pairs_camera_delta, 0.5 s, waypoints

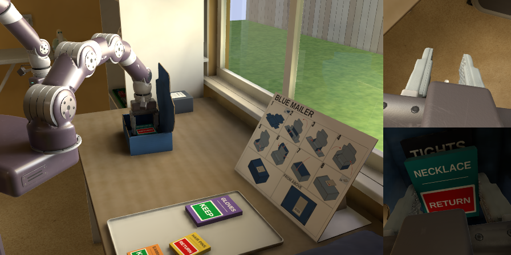R -188 8 1555, 1 92 39, 95 -13 27, 79. L -541 -78 1457, 1 91 40, -45 37 -81, 39. Base. Camera 667, -1 -92 -39

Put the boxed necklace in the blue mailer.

R: position x=+2 y=+21 z=+8 rotation rx=+0.0 ry=+0.5 rz=+0.2 grip=+15 | L: position x=+0 y=+0 z=+0 | base forward=+0 left=+0 turn_left=+0.0
